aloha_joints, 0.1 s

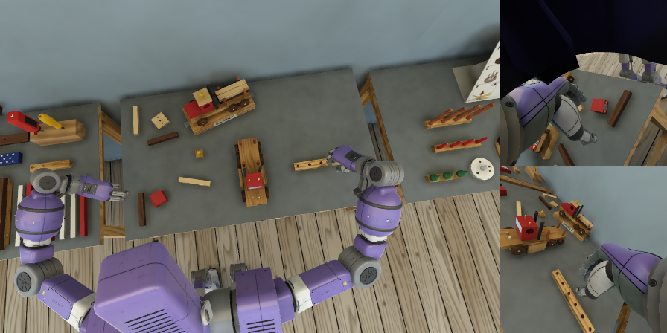R joints 52 78 7 80 95 -91 -35, 445 -520 237, 0 0 -100, 88 48 0, 15, tips 15 32 125, 24 62 126, 6 61 125, -10 41 66. L joints 91 60 -49 86 117 -97 -91, 483 269 175, 18 -15 -97, 43 90 -5, 67, tips 15 -6 125, 24 -88 126, 6 -88 125, -10 -40 66. Torso joints 428. Base. Camera 248 -195 1181, 24 -3 -97, -15 -99 0
[1.592, 1.040, -0.858, 1.493, 2.043, -1.684, -1.589, 0.70, 0.015, -0.006, 0.125, 0.024, -0.088, 0.126, 0.006, -0.088, 0.125, -0.010, -0.040, 0.066, 0.914, 1.357, 0.117, 1.394, 1.651, -1.580, -0.619, 0.16, 0.015, 0.032, 0.125, 0.024, 0.062, 0.126, 0.006, 0.061, 0.125, -0.010, 0.041, 0.066, 0.428, 0.000, 0.000, 0.000]

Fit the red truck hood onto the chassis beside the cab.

[1.724, 0.979, -1.054, 1.516, 2.124, -1.703, -1.793, 0.71, 0.015, -0.006, 0.125, 0.024, -0.088, 0.126, 0.006, -0.087, 0.125, -0.010, -0.040, 0.065, 0.909, 1.356, 0.120, 1.394, 1.651, -1.579, -0.619, 0.16, 0.015, 0.032, 0.125, 0.024, 0.062, 0.126, 0.006, 0.062, 0.125, -0.010, 0.041, 0.066, 0.429, 0.000, 0.000, 0.000]
